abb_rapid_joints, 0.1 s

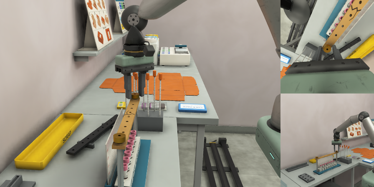R joints -13 24 -10 99 5 58 53, 549 48 176, 0 0 -100, 78 62 0, 35. Torso joints 533. Camera 451 895 442, 9 -95 -30, -100 -9 0
MoveAbsJ [-12.9,23.6,-9.7,98.5,4.7,58.1,52.9], vmax, fine, tool0;
g_MoveTo 35.2;
Set_torso [533.4];

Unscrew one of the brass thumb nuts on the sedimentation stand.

MoveAbsJ [-17.1,23.9,-15.1,98.6,7.2,58.2,77.4], vmax, fine, tool0;
